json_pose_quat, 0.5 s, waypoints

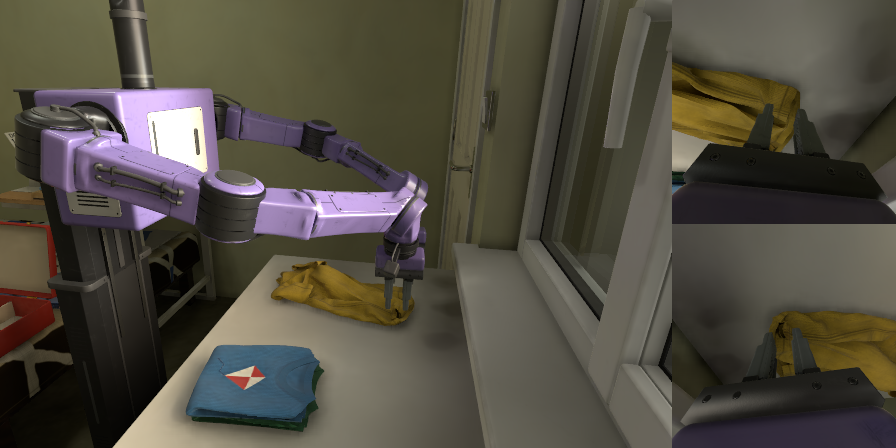R 593 -3 813, -1 11 -99, -100 -5 0, 25. L 598 118 811, 0 -10 -99, 100 5 0, 31. Base. Camera 614 -786 1258, -18 93 -33, 98 20 1
{"right": {"position": [0.593, -0.003, 0.813], "rotation": [0.037, -0.724, 0.688, 0.039], "gripper": 0.025}, "left": {"position": [0.598, 0.118, 0.811], "rotation": [0.037, 0.689, 0.723, -0.035], "gripper": 0.031}, "base": [0.000, 0.000, 0.000]}

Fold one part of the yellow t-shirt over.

{"right": {"position": [0.595, -0.002, 0.784], "rotation": [0.038, -0.723, 0.688, 0.039]}, "left": {"position": [0.603, 0.115, 0.782], "rotation": [0.037, 0.688, 0.724, -0.035]}}
